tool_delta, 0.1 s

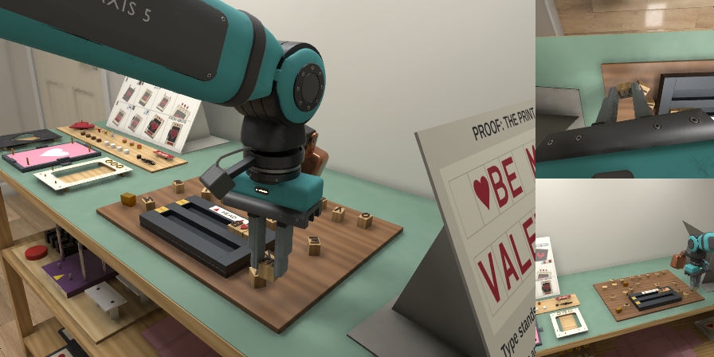R 12 281 424, 0 100 0, -86 0 51, 23. Camera 351, 1 37 93, 100 -3 0

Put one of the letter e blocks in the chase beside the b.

R474536482500500550477
